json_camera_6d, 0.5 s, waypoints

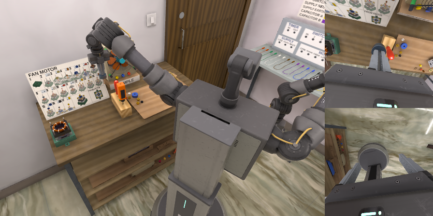R 559 144 1118, -3 74 68, 81 41 -42, 110. L -363 -219 1231, -2 74 68, 85 -35 40, 8. Base. Camera 1762, 2 -74 -67
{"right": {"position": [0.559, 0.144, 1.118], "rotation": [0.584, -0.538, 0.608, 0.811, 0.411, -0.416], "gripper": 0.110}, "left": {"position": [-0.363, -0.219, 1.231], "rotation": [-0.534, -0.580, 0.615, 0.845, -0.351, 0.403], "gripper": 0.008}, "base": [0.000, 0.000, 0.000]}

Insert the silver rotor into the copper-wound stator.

{"right": {"position": [0.560, 0.145, 1.118], "rotation": [0.584, -0.538, 0.608, 0.811, 0.411, -0.416], "gripper": 0.110}, "left": {"position": [-0.487, -0.099, 1.126], "rotation": [-0.534, -0.581, 0.614, 0.845, -0.348, 0.406], "gripper": 0.000}, "base": [0.000, 0.000, 0.000]}
